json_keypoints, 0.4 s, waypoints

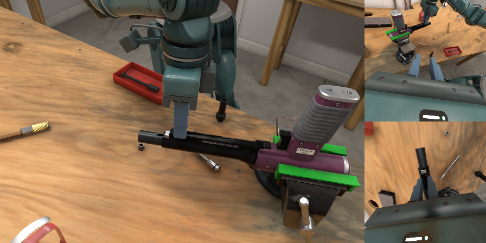R 584 -421 167, 12 -6 -99, -80 58 -13, 13. L 538 -12 320, 5 -84 -54, -100 -5 -1, 24. Base. Camera 869 -603 514, -60 39 -70, 49 87 6
{"right": {"points": [569.8, -413.9, 286.3, 597.1, -430.5, 169.5, 570.4, -411.1, 165.2]}, "left": {"points": [532.1, 88.9, 385.0, 515.7, -12.9, 319.8, 560.0, -10.7, 320.2]}, "base": [0.0, 0.0, 0.000]}

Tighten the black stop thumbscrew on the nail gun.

{"right": {"points": [570.0, -415.2, 285.4, 590.4, -429.6, 167.6, 577.0, -415.0, 165.1]}, "left": {"points": [532.2, 88.4, 385.0, 515.7, -13.4, 319.7, 560.0, -11.2, 320.1]}}
